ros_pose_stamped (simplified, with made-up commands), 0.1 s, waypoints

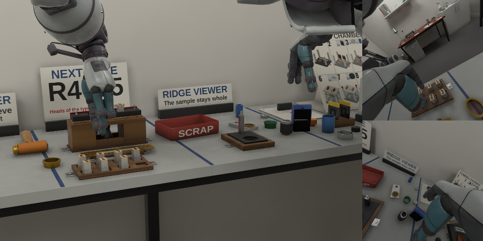R 600 11 961, 0 0 -100, 100 0 0, 119, tips 21 -14 152, 30 130 154, 6 130 155. L 421 603 908, -4 -1 -100, 96 29 -4, 13, tips 22 -35 153, 23 -81 155, 8 -54 93. Base. Camera -891 609 1240, 96 -15 -24, -16 -99 -1
right_pose: {position: {x: 0.5995, y: 0.0106, z: 0.9615}, orientation: {x: -0.707, y: -0.707, z: 0.000, w: 0.000}}
right_gripper: {position: 0.1190}
right_thumb: {thumb_x: 0.0213, thumb_y: -0.0135, thumb_z: 0.1519}
right_index: {index_x: 0.0300, index_y: 0.1296, index_z: 0.1536}
right_middle: {middle_x: 0.0057, middle_y: 0.1302, middle_z: 0.1545}
left_pose: {position: {x: 0.4211, y: 0.6026, z: 0.9083}, orientation: {x: -0.595, y: -0.803, z: 0.015, w: 0.013}}
left_gripper: {position: 0.0128}
left_thumb: {thumb_x: 0.0218, thumb_y: -0.0346, thumb_z: 0.1534}
left_index: {index_x: 0.0233, index_y: -0.0813, index_z: 0.1552}
left_middle: {middle_x: 0.0081, middle_y: -0.0542, middle_z: 0.0926}
base: {forward: 0.0000, left: 0.0000, turn_left: 0.000}

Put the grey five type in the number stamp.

right_pose: {position: {x: 0.6008, y: 0.0101, z: 0.9607}, orientation: {x: -0.707, y: -0.707, z: 0.000, w: 0.000}}
left_pose: {position: {x: 0.4155, y: 0.6037, z: 0.8892}, orientation: {x: -0.594, y: -0.804, z: -0.002, w: 0.038}}
left_gripper: {position: 0.0125}
left_thumb: {thumb_x: 0.0220, thumb_y: -0.0338, thumb_z: 0.1534}
left_index: {index_x: 0.0232, index_y: -0.0811, index_z: 0.1552}
left_middle: {middle_x: 0.0090, middle_y: -0.0535, middle_z: 0.0918}
base: {forward: 0.0001, left: 0.0000, turn_left: 0.000}
